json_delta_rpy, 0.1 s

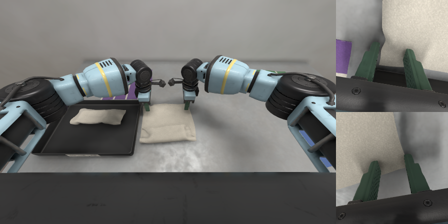R 575 -98 818, -4 0 -100, 100 -1 -4, 36. L 567 106 818, -4 0 -100, -100 -2 4, 36. Base. Head 0 55. Camera 181 0 1311, 57 0 -82, 0 -100 0

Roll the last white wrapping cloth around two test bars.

{"right": {"position": {"x": 0.6, "y": 0.2, "z": -0.3}}}
